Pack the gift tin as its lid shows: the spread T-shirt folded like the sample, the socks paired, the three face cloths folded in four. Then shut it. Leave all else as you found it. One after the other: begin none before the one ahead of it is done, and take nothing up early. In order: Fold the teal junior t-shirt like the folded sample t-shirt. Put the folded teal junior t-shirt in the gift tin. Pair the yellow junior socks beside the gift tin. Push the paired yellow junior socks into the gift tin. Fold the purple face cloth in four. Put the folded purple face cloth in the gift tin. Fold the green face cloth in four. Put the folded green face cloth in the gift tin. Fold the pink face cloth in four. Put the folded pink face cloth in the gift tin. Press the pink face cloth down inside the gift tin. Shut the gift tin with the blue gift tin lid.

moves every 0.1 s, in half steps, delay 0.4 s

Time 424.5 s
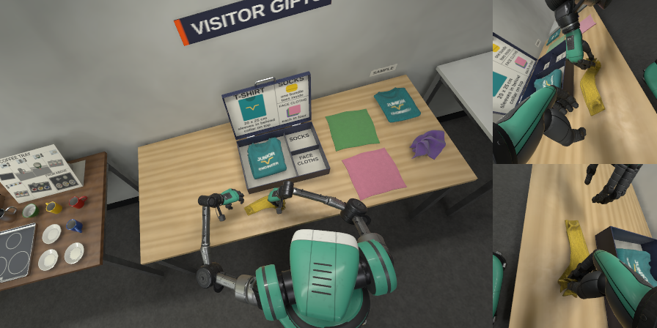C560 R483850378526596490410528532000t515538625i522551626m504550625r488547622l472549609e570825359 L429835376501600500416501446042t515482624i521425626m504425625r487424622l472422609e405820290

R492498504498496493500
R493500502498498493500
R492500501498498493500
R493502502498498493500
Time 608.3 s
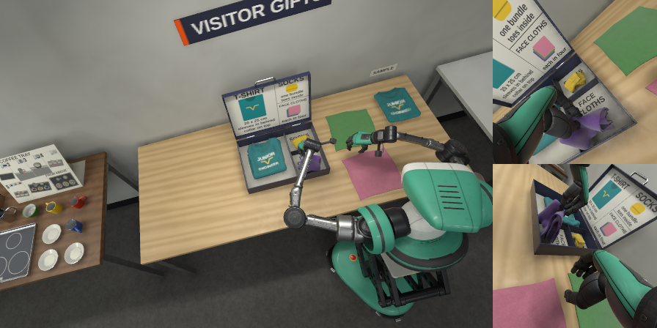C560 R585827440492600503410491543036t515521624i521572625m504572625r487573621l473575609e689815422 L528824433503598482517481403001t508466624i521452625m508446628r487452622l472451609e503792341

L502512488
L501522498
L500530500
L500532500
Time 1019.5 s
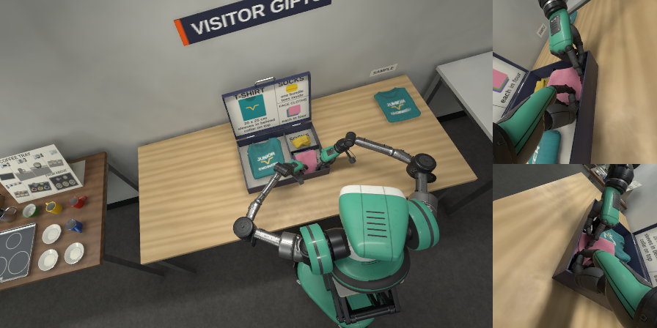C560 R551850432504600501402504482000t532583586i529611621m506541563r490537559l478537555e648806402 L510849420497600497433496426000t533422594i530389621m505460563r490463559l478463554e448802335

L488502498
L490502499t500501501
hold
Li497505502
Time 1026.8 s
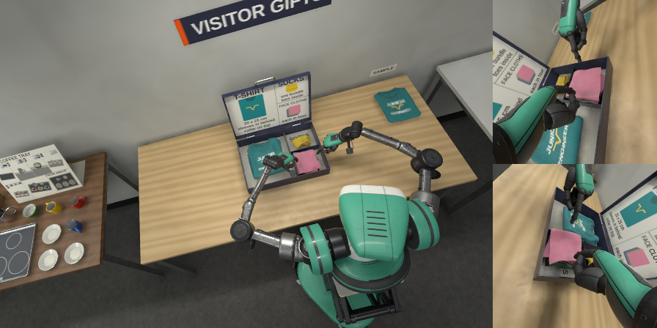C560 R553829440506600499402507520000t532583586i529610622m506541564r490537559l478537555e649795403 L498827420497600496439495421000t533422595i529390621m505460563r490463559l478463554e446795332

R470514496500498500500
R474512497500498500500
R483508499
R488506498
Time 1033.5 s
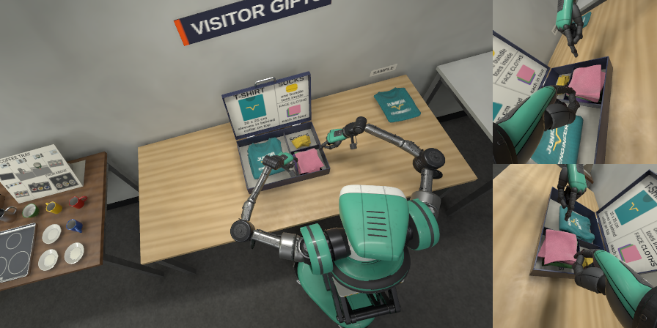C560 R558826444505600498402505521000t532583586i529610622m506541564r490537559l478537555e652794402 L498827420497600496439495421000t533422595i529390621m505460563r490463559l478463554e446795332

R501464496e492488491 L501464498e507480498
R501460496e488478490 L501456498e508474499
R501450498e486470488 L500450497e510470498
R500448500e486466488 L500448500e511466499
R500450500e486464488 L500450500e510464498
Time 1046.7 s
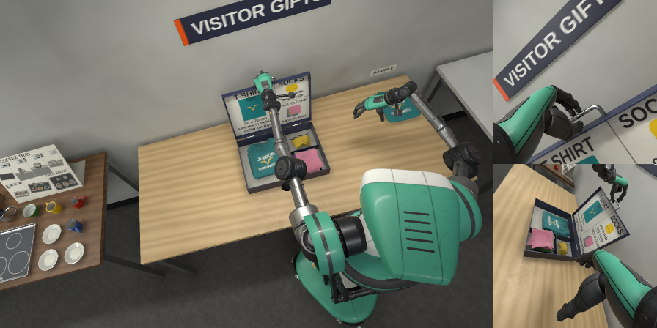C560 R595780456500600500404500530096t515488623i521606624m504606626r488607621l472604603e663757385 L477756507484570569516571431013t515467624i524440626m506439626r490460566l478461560e501737374

Lt500496500
Lt500496500i499500500
hold
Lt501494498i499504499m500504499r500500499l501500499
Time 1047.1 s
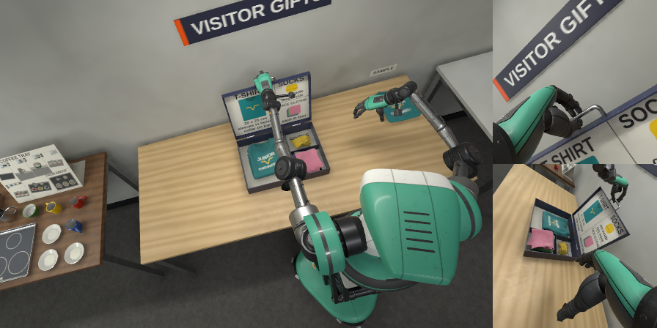C560 R595781456500600500404500530096t515488623i521606624m504606626r488607621l472604603e663757385 L477756507484570569516571431008t515463624i524440625m506439625r490460566l478461560e501737374

Lt501487494i499508497m500507497r500500497l501500497
Lt502483493i499510497m500509496
Lt501490496i499506498m500506497r500500497l500500497
R500500500 Lt500499500i500502500m500502500r500500497l500500498e503494503
L499506502498502499500t500501500i500499500m499500500r500499498l500499498e506490502
Lt501500500i500501500m499501500l500499499e506492502
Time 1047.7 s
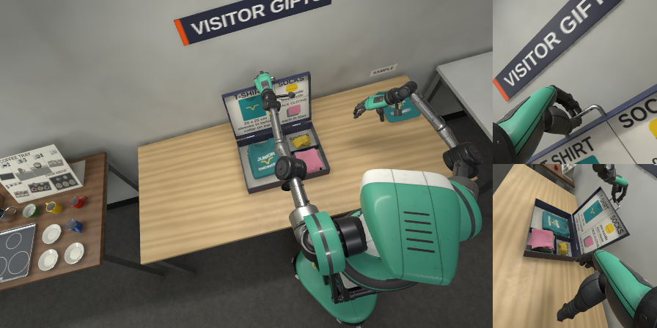C560 R595780456500600500404500530096t515488623i521606624m504606626r488607621l472604603e663757385 L477756507484570569516571431001t515458623i524441625m506441625r490460564l479461558e501737374

hold
hold
hold
hold
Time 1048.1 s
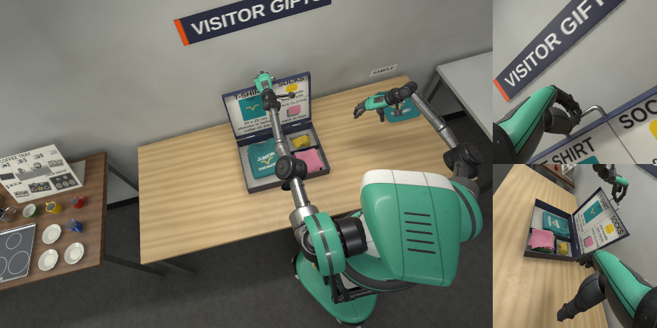C560 R595780455500600500404500530096t515488623i521606624m504606626r488607621l472604603e663757385 L477756507485571569516571431000t515454622i523444624m506442624r490460561l479460555e502735374

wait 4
L499504502t500501500i499500500r500500501l500500501e487512497
L500500500t500507501i500496500m500497500r500500502l500501502e475520492
L498498499t500514502i500492501m501493501r500501503l501502503e474518491
L500492497t500516502i501492501m501492501r500501503l501501504
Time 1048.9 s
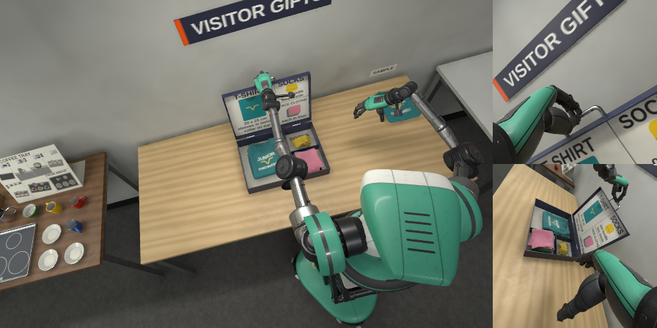C560 R595780455500600500404500530096t515488623i521606624m504606626r488607621l472604603e663757385 L477756507485571569516571431000t515454622i524444625m506442624r490459561l479460555e502735374

L501490496l500500502
L502488494m500498500r500500502l500500501
Li500499500l500500501
hold
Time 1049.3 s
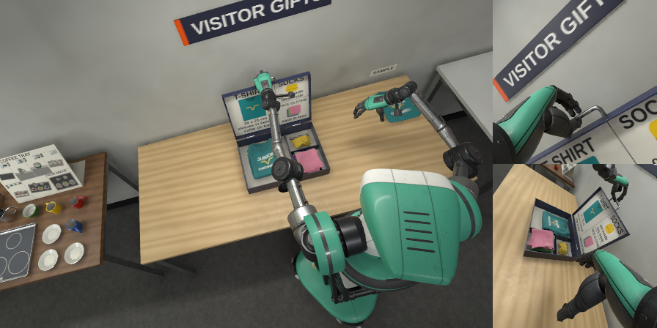C560 R595781456500600500404500530096t515488623i521606624m504606626r488607621l472604603e663757385 L477755507485571569516571431015t515467624i523437625m506437625r491460564l479461558e497739373

hold
hold
hold
hold
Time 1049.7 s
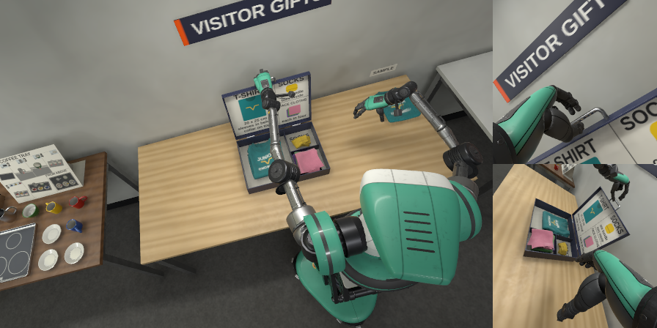C560 R595780456500600500404500530096t515488623i521606624m504606626r488607621l472604603e663757385 L477754506485571569516571431022t515472624i524435625m506435625r491460566l479461560e495740372

L501498496 B501500500
L502498491 B504500500
L502500486 B508500500
L501504483 B510500500
L500506484 B511500500
L503502484 B510500499
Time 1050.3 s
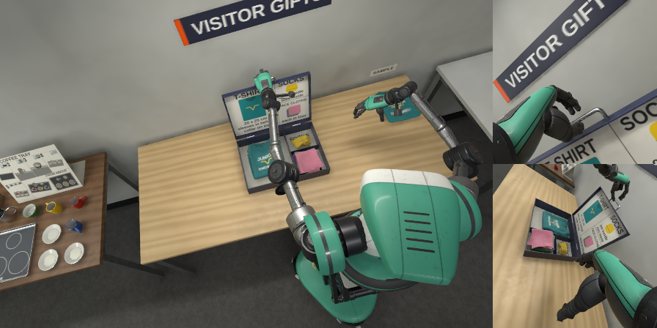C560 R595780456500600500404500530096t515488623i521606624m504606626r488607621l472604603e663757386 L477753506485571569516571431022t515472624i524435625m506435625r491460566l479461560e493741372

L503498484 B507500499
hold
L501494493
hold
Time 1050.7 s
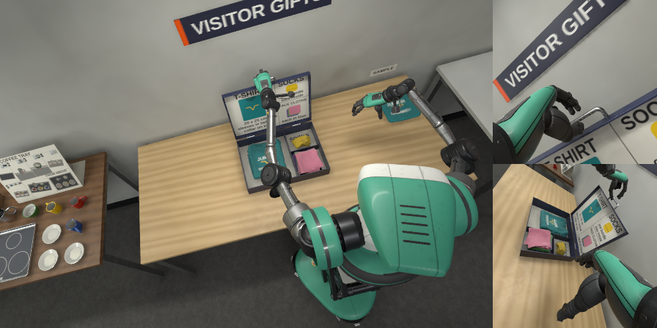C560 R593781461501600500405501530096t515488623i521606624m504606626r488607621l472604603e662757390 L477754507485571569516571431022t515472624i524435625m506435625r491460566l479461560e486747373

hold
hold
hold
hold
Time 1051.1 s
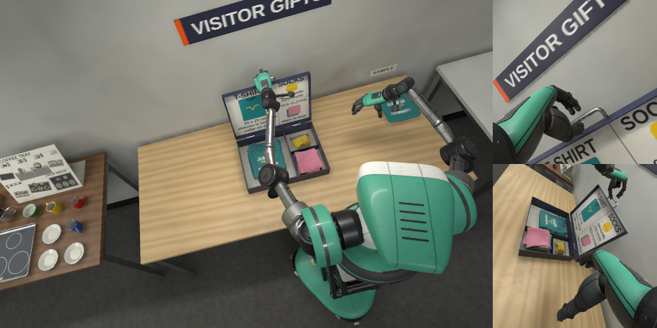C560 R594780461500600500405500530096t515488623i521606624m504606626r488607621l472604603e662757390 L477754506485571569516571431022t515472624i524435625m506435625r491460566l479461560e485748372

hold
hold
L500500500
L499502504
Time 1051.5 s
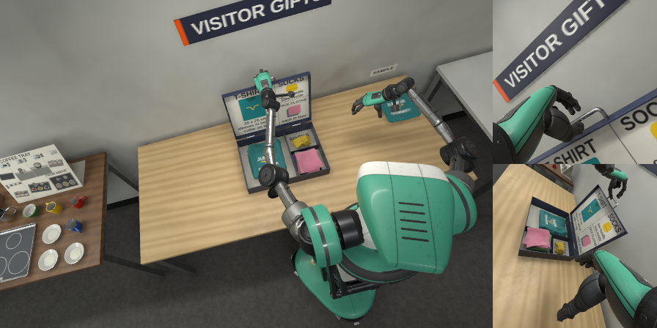C560 R594781461500600500405501530096t515488623i521606624m504606626r488607621l472604603e662757390 L477754507485571569516571431022t515472624i524435625m506435625r491460566l479461560e485748373

L498504506
L496506507
L498506509
L499506510
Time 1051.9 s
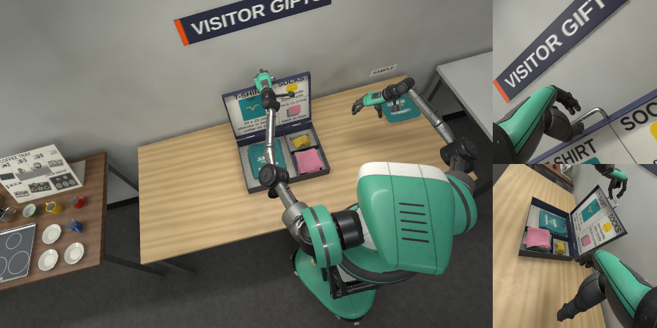C560 R594780461500600500405500530096t515488623i521606624m504606626r488607621l472604603e662757390 L477754507485571569515571431022t515472624i524435625m506435625r491460566l479461560e485748373

L498508512
L497508510
L498506509
L496506507
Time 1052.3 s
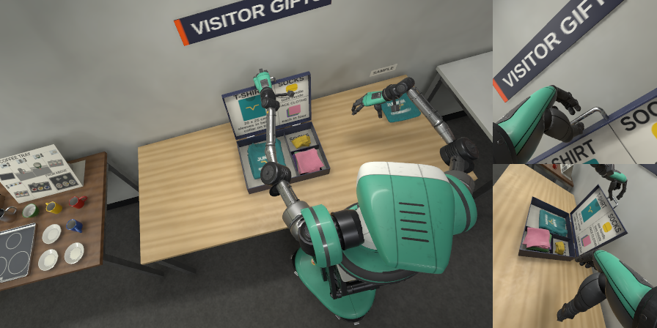C560 R594781461500600500405500530096t515488623i521606624m504606626r488607621l472604603e662757390 L477755509485571569515571431022t515472624i524435625m506435625r491460566l479461560e488746374

L498502506
L499502504
hold
hold
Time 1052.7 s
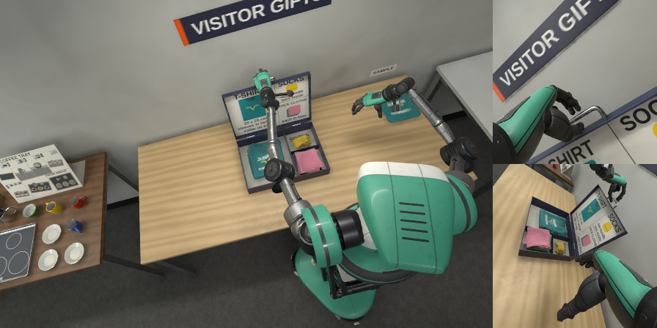C560 R594781461500600500405500530096t515488623i521606624m504606626r488607621l472604603e662757390 L476757511485571569516571431022t515472624i524435625m506435625r491460566l479461560e492744376

L498498499
hold
Lt500497500i500503500m500502500
Lt500495500i500505500m500505500
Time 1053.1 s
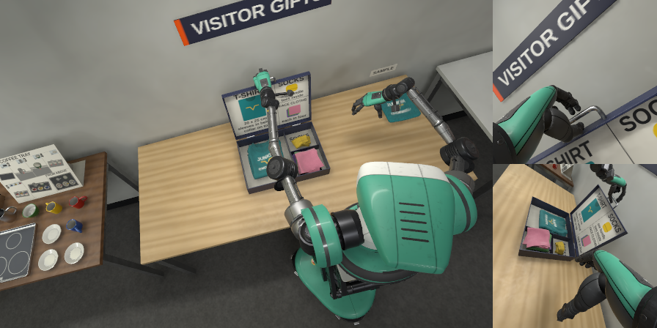C560 R594781461500600500405500530096t515488623i521606624m504606626r488607621l472604603e662757390 L476757511485571569515571431022t515472624i524435625m506435625r491460566l479461560e493742377

L501500498i500506500
Lt500496500i500506500m500505500
Lt500496500i500506500m500505500
L500500500t500496500i500506500m500505500
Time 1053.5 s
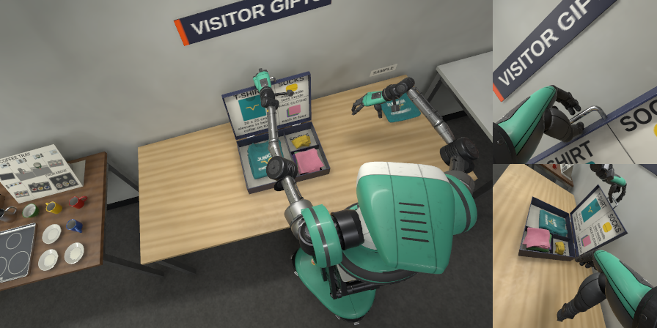C560 R594781461500600500405500530096t515488623i521606624m504606626r488607621l472604603e662757390 L476757511485571569516571431017t515469624i524437626m506437625r491460566l479461560e493742377

Lt500501500i500506500m500505500
Li500505500m500505500
Lm500505500
Lt500493498i499503498m500501499l500500499
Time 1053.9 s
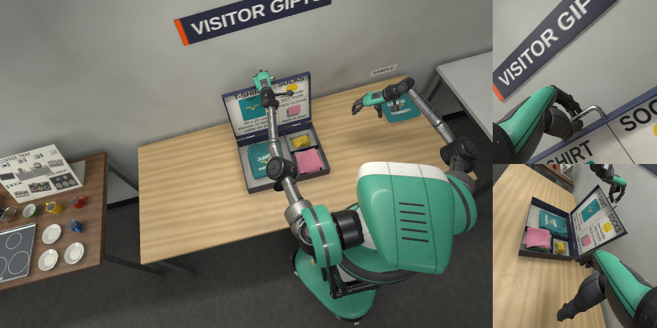C560 R594781461500600500405500530096t515488623i521606624m504606626r488607621l472604603e662757390 L476758511485571569516571431006t515466625i524445626m506443625r491460566l479461560e493743377

Lt501485496i498506497m499503497r500499498l500500498
Lt502479493i497508496m499506496r500500497l501500497
L500498497t502480493i498508497
L500496497502500501500i498509496r500500497l501499497
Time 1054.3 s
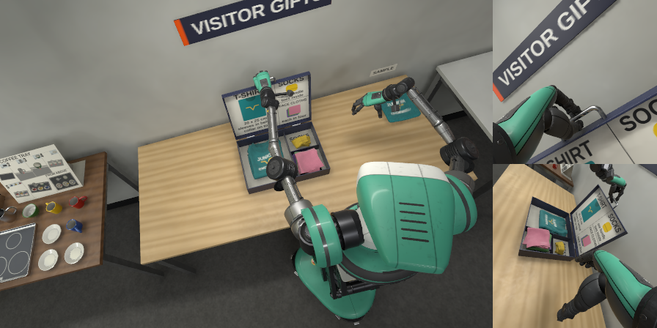C560 R594781461500600500405500530096t515488623i521606624m504606626r488607621l472604603e662757390 L476758511485571569516571431002t515466624i524450626m506449625r491460566l479461560e493743377

Lr500500497
Ll500500498
Lr499500497l500500498
Ll500500498
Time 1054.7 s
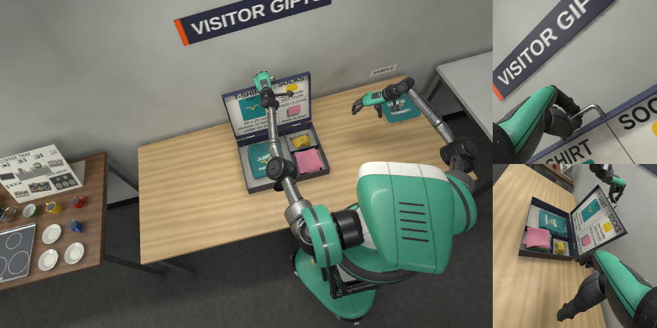C560 R594781461500600500405500530096t515488623i521606624m504606626r488607621l472604603e662757390 L476758511485571569515571431000t515461623i524451625m506451623r491460563l479461556e493743377

hold
Lr500499498l500499498
hold
hold
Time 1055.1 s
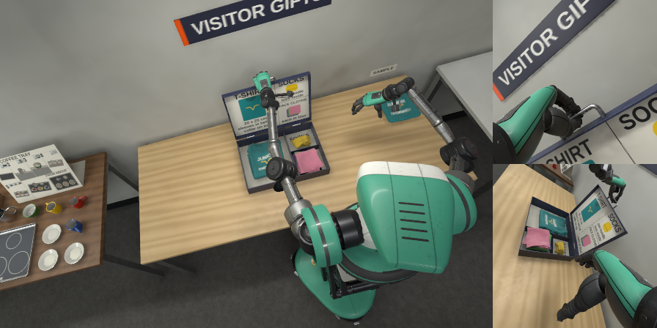C560 R594781461500600500405500530096t515488623i521606624m504606626r488607621l472604603e662757390 L476758511485571569515571431000t515461624i524451624m506452623r490460559l479460553e493744377

Li497508497r500499499l500499499
hold
L501490496
Lt501483493r500498499
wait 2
L503490490
L504488483
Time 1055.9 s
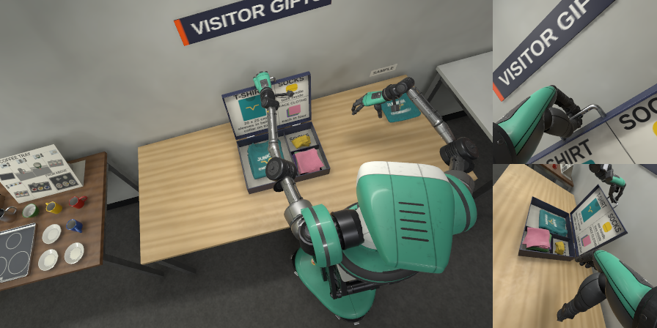C560 R594781462500600500405501530096t515488623i521606624m504606626r488607621l472604603e662757390 L476758511485571569515571431000t515462624i523451625m506452623r490458556l478459551e492744377

L505488473
L505488465
L509488458
L509488455
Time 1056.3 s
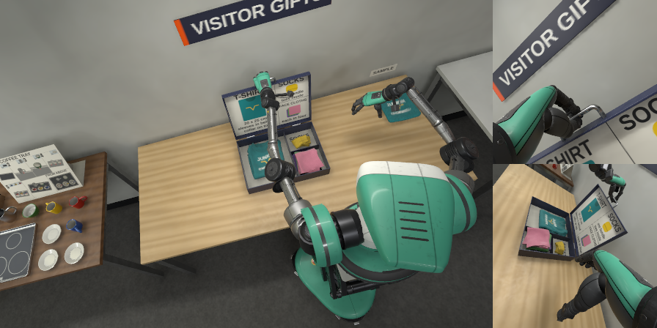C560 R594781462500600500405501530096t515488623i521606624m504606626r488607621l472604603e662757390 L476758510485570569515571431000t515462624i523451625m506452623r490457556l478459551e490746375

L510490454
L510490454500500500500
L510488454
L510490454e469516469
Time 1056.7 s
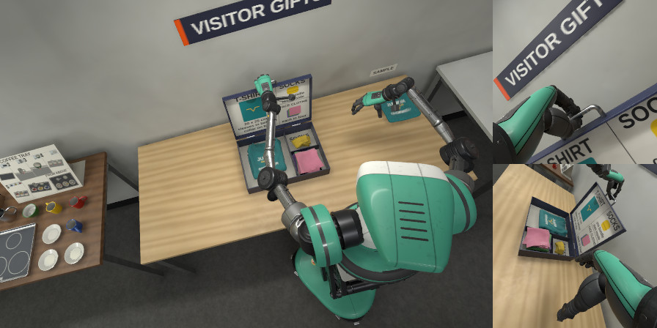C560 R594781462500600500405500530096t515488623i521606624m504606626r488607621l472604603e662757390 L478757503484570569515571431000t515462624i523451625m506452623r490457556l478459551e481754369

L510492454e469514469
L510494454500500500500e473514470
L510494454e476516470
L510494454e477514468
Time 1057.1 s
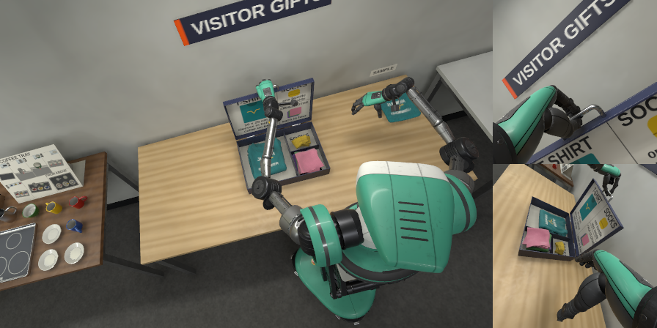C560 R594781462500600500405501530096t515488623i521606624m504606626r488607621l472604603e662757390 L480756494484570570515571432000t515462624i523452625m506452623r490457556l478459551e475759362

L509498455500500500500t501481493i498506497m500503498e479512469
L509498455e479510469
L510500454e479510469
L510500454500502500500e482512469
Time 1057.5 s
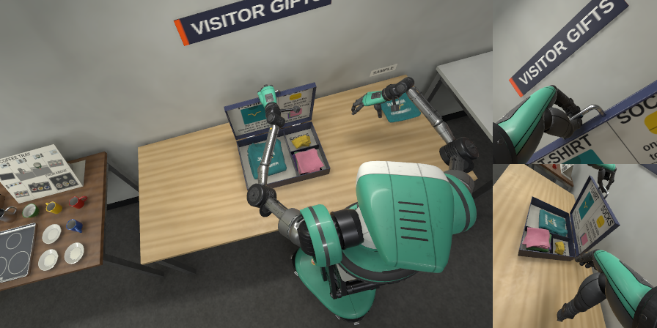C560 R593781462500600500405501530096t515488623i521606624m504606626r488607621l472604603e662757390 L482756485484570570515572432000t515462624i523452625m506452622r490457556l478459551e470763356

L509500455e482510469
L509502455500500500500e482508469
L510506454e484508469
L510504454e484508469
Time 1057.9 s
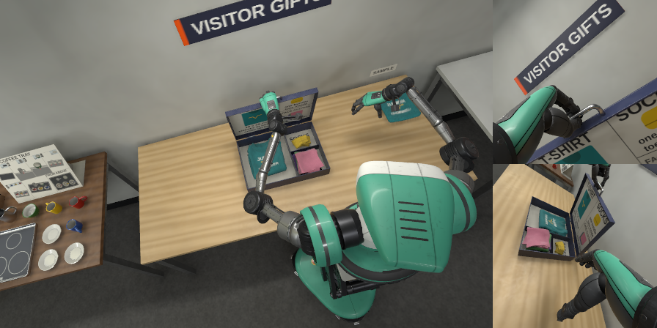C560 R594781462500600500405501530096t515488623i521606624m504606626r488607621l472604603e662757390 L484758477484569570515572432000t515462624i523451624m506452622r490457556l478459551e466766349

L509504455500500500500e484506469
L509508455e484506469
L510508456t500483493e487506468
L510508456500500500500e487506468
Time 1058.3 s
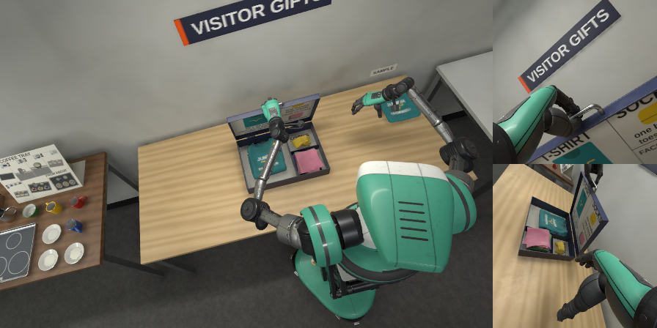C560 R594781462500600500405500530096t515488623i521606624m504606626r488607621l472604603e662757390 L485760469484569571515572433000t515461624i523451625m506452622r490457556l478459551e463768343

L510510456e487504468
L509510455i499506498e488504467
L509512455500500500500i499507498e488504467
L509512458e490504468
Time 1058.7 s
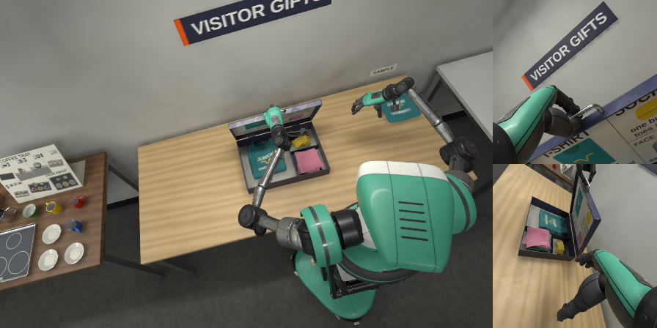C560 R594781462500600500405501530096t515488623i521606624m504606626r488607621l472604603e662757390 L487763461484569571515573433000t515461624i523451625m506452622r490457556l478459551e460770336

L509514458t500483494e490502468
L509514458e490500468
L508514462502500501500e492500472
L507512470t500482493
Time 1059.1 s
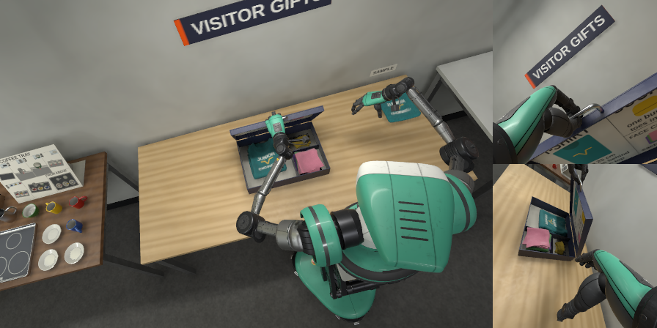C560 R594781462500600500405501530096t515488623i521606624m504606626r488607621l472604603e662757390 L489766453484568571515573433000t515461624i524450625m506452622r490457556l478459551e458771330

L505508475
L504504480
hold
hold
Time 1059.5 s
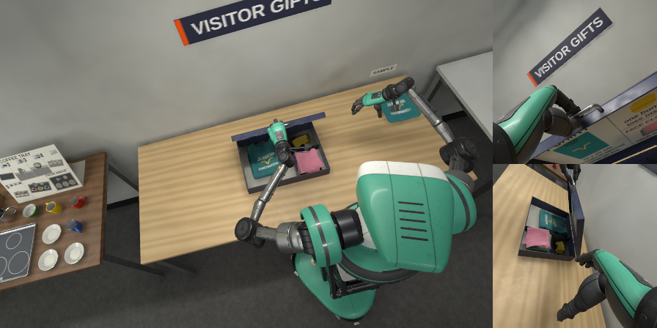C560 R594781462500600500405501530096t515488623i521606624m504606626r488607621l472604603e662757390 L490770447484567572515574434000t515461624i524450626m506452622r490457556l478459551e457772324

hold
L502500488
L504504483
L505508475
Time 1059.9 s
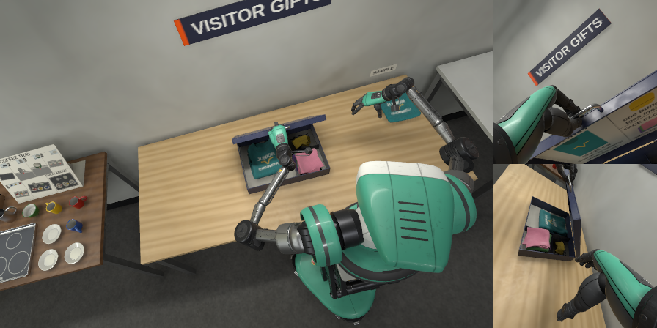C560 R594781462500600500405501530096t515488623i521606624m504606626r488607621l472604603e662757390 L491771445484568572515574434000t515461624i524450626m506452622r490457556l478459551e457772322

L506514471
L507518467
L508520462
L508522462500500500500
L508522465
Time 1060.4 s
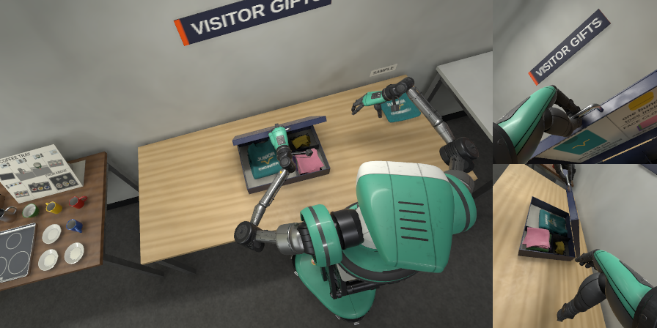C560 R594781462500600500405501530096t515488623i521606624m504606626r488607621l472604603e662757390 L491773442484567572515574434000t515461624i524450626m506452622r490457556l478459551e456772319

L508524465
L508526465e496494473
L508526465e496494473
L508528465500500500500e498496475
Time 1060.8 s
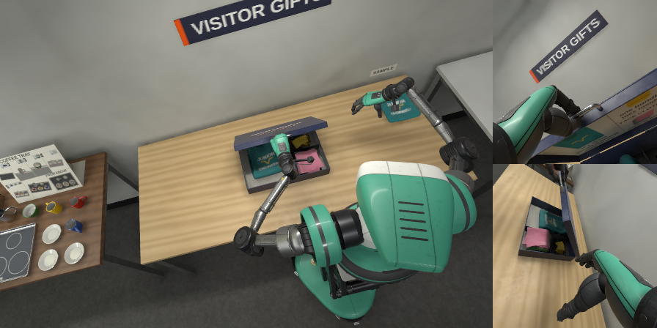C560 R594781462500600500405501530096t515488623i521606624m504606626r488607621l472604603e662757390 L493778436484567572515574435000t515461624i524450626m506452622r490457556l478459551e456773313

L508528465e499500476
L507528467e499500476
L507530470e501500477
L507532470e501498480
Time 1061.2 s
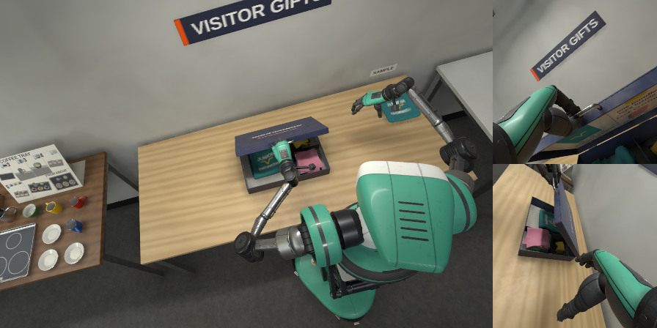C560 R594781462500600500405501530096t515488623i521606624m504606626r488607621l472604603e662757390 L494784430484567573515574435000t515461624i524450626m506452622r490457556l478459551e456773308

L507532470499500502500e503500481
L507534470e504502480
L506534471500500500500e504502483
L506534471e504500483
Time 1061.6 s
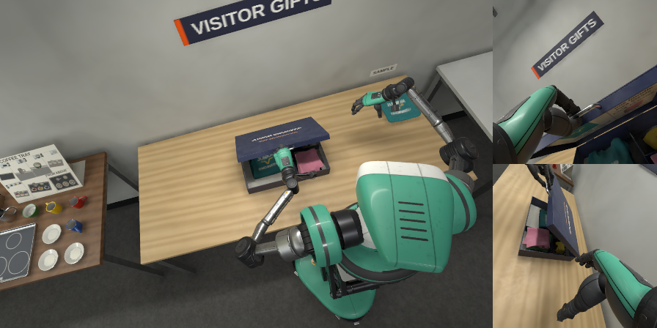C560 R594781462500600500405501530096t515488623i521606624m504606626r488607621l472604603e662757390 L495791425484567573515575435000t515461624i524450626m506452622r490457556l478459551e456773304

L507536472e506504484
L506536474e510506485
L506538474e509506486
L505540475499500502500e507506488
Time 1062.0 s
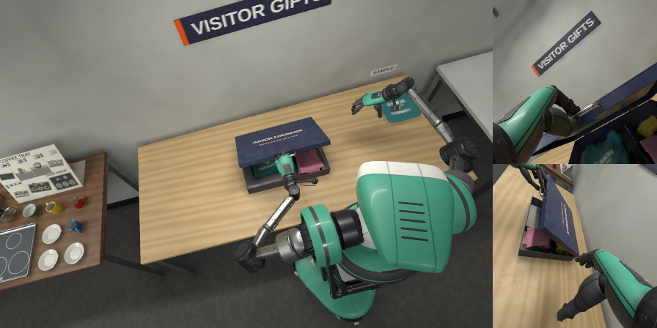C560 R594781462500600500405501530096t515488623i521606624m504606626r488607621l472604603e662757390 L496797420484566574515575436000t515461624i524450626m506452622r490457556l478459551e457774300

L506540477t501484494i497509496e508506491
L505540478500500500500e509508489
L505540478e511508491
L505542478t501483493i497509496m499504498e511510491
